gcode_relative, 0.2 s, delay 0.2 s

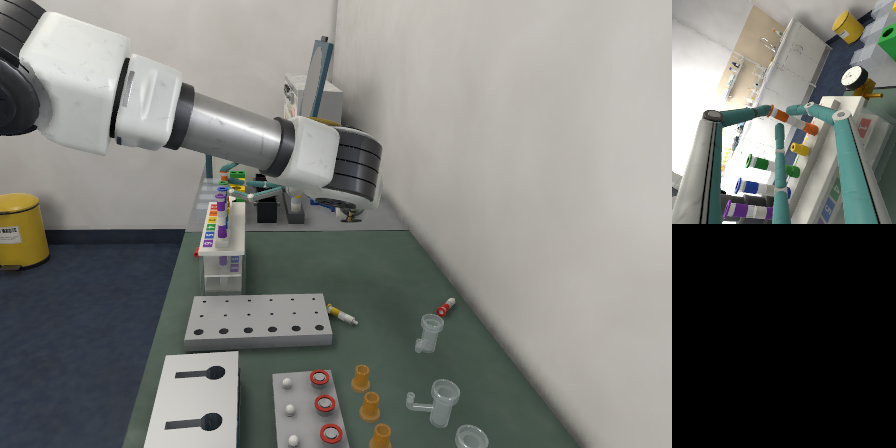R 534 -392 201, 33 93 -18, -8 -16 -98, 26, tips 0 -27 199, 15 1 197, -16 1 198. Base. Camera -460 -444 541, 89 -19 -40, -18 -98 8

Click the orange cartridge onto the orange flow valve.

G91 G1 X-0.3 Y0.9 Z6.0 A0.0 B0.0 C0.0 S33.0
M100 (index) 0.2 0.9 0.5
M100 (middle) -1.0 1.5 0.6
